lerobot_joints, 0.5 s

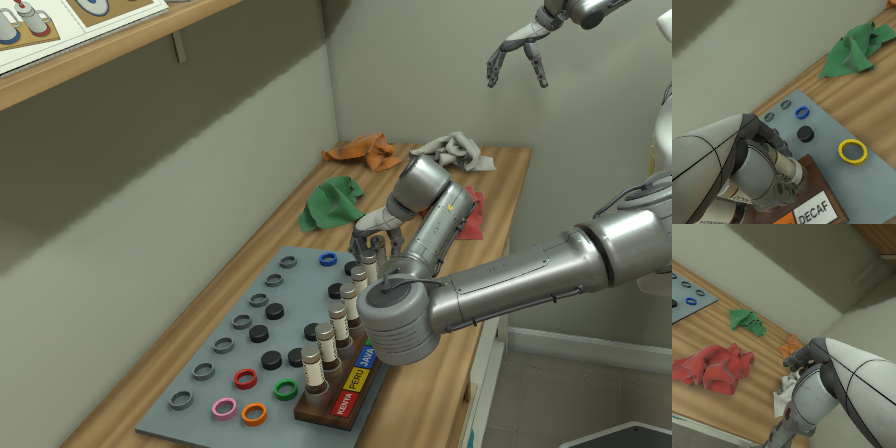R joints 22 138 -15 137 103 -37 48, 471 -400 1102, 0 0 -100, 100 0 0, 104, tips 9 -10 133, 25 112 135, 7 113 135, -11 113 131. L joints 62 49 -65 127 40 -97 92, 606 121 882, 0 0 -100, -99 -14 0, 34, tips 14 -25 134, 26 -75 135, 7 -75 135, -12 -46 60. Torso joints 622. Base. Camera 64 1085 1602, 48 -73 -49, -86 -49 -12
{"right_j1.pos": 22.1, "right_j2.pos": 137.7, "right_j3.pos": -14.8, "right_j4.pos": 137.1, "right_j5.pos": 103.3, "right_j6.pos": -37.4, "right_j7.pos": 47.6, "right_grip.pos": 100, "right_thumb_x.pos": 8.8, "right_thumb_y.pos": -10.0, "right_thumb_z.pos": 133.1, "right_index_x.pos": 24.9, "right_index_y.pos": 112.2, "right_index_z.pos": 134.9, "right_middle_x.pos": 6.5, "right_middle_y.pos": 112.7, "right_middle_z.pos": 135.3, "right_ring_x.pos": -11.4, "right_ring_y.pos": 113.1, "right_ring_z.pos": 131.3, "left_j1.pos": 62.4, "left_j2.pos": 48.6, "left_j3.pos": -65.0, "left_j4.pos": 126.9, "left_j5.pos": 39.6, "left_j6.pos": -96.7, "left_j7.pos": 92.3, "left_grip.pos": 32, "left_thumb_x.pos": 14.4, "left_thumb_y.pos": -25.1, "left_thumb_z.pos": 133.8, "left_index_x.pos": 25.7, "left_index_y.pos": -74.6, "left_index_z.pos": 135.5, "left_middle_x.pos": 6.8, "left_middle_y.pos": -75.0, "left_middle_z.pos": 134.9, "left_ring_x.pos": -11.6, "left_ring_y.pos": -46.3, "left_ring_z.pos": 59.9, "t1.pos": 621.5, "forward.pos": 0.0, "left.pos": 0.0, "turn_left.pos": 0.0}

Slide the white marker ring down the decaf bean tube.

{"right_j1.pos": 22.0, "right_j2.pos": 137.7, "right_j3.pos": -14.8, "right_j4.pos": 137.1, "right_j5.pos": 103.2, "right_j6.pos": -37.4, "right_j7.pos": 47.7, "right_grip.pos": 100, "right_thumb_x.pos": 8.8, "right_thumb_y.pos": -9.9, "right_thumb_z.pos": 133.1, "right_index_x.pos": 24.9, "right_index_y.pos": 112.2, "right_index_z.pos": 134.9, "right_middle_x.pos": 6.5, "right_middle_y.pos": 112.7, "right_middle_z.pos": 135.4, "right_ring_x.pos": -11.4, "right_ring_y.pos": 113.1, "right_ring_z.pos": 131.4, "left_j1.pos": 62.0, "left_j2.pos": 48.4, "left_j3.pos": -65.4, "left_j4.pos": 126.7, "left_j5.pos": 38.9, "left_j6.pos": -96.3, "left_j7.pos": 92.4, "left_grip.pos": 18, "left_thumb_x.pos": 14.4, "left_thumb_y.pos": -32.0, "left_thumb_z.pos": 132.1, "left_index_x.pos": 25.7, "left_index_y.pos": -71.5, "left_index_z.pos": 134.3, "left_middle_x.pos": 6.9, "left_middle_y.pos": -71.9, "left_middle_z.pos": 133.8, "left_ring_x.pos": -11.6, "left_ring_y.pos": -46.3, "left_ring_z.pos": 59.8, "t1.pos": 621.6, "forward.pos": -0.1, "left.pos": 0.1, "turn_left.pos": 0.0}
